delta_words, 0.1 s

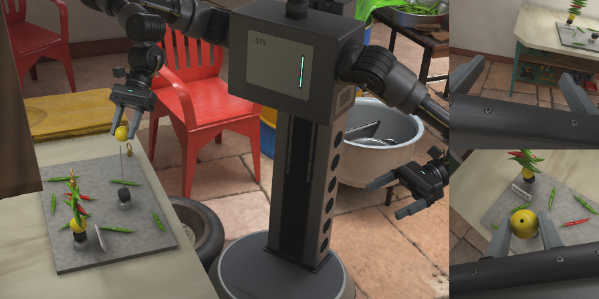R -244 799 1402, -25 71 -66, -94 0 35, 38. L 390 843 1185, -89 30 -35, -36 4 93, 110. Camera 1040, 1 52 86, 100 -2 0

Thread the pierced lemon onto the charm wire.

R left 6 down 2 near 11 tipaway 0 close 3 L right 0
